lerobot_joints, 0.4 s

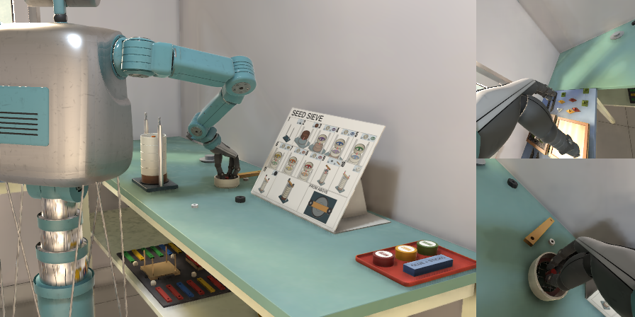R joints 84 53 -121 103 32 -69 124, 473 -357 790, -1 0 -100, 70 -71 0, 7, tips 15 35 124, 24 56 126, 6 58 125. L joints 119 94 -95 127 79 -74 35, 410 400 1099, 0 0 -100, -100 0 0, 96, tips 15 12 123, 24 -106 124, 7 -106 125. Torso joints 318. Base. Camera -1346 -927 1273, 94 27 -21, 28 -96 0
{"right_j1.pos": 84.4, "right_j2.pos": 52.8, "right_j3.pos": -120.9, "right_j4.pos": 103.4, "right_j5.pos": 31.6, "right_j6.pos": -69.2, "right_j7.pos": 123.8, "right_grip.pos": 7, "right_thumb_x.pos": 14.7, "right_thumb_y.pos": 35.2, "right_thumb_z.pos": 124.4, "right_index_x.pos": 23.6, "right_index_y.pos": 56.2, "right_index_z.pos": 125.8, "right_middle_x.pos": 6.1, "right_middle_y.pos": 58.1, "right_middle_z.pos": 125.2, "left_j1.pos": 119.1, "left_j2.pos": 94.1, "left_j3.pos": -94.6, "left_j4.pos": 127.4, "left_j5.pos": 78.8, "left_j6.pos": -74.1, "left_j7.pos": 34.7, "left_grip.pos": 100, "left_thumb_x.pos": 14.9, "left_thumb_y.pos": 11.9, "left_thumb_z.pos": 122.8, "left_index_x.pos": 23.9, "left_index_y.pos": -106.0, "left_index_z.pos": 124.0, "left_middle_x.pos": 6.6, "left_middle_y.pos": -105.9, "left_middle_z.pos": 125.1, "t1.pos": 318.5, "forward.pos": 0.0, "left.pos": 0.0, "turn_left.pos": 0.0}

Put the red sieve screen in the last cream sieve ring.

{"right_j1.pos": 84.6, "right_j2.pos": 53.0, "right_j3.pos": -120.8, "right_j4.pos": 103.6, "right_j5.pos": 31.7, "right_j6.pos": -69.4, "right_j7.pos": 123.7, "right_grip.pos": 9, "right_thumb_x.pos": 14.6, "right_thumb_y.pos": 33.5, "right_thumb_z.pos": 124.5, "right_index_x.pos": 23.8, "right_index_y.pos": 57.8, "right_index_z.pos": 125.7, "right_middle_x.pos": 6.1, "right_middle_y.pos": 59.6, "right_middle_z.pos": 125.2, "left_j1.pos": 119.0, "left_j2.pos": 94.1, "left_j3.pos": -94.6, "left_j4.pos": 127.4, "left_j5.pos": 78.8, "left_j6.pos": -74.1, "left_j7.pos": 34.7, "left_grip.pos": 100, "left_thumb_x.pos": 14.9, "left_thumb_y.pos": 11.9, "left_thumb_z.pos": 122.8, "left_index_x.pos": 23.8, "left_index_y.pos": -106.0, "left_index_z.pos": 124.0, "left_middle_x.pos": 6.7, "left_middle_y.pos": -106.0, "left_middle_z.pos": 125.1, "t1.pos": 318.5, "forward.pos": 0.0, "left.pos": 0.0, "turn_left.pos": 0.0}
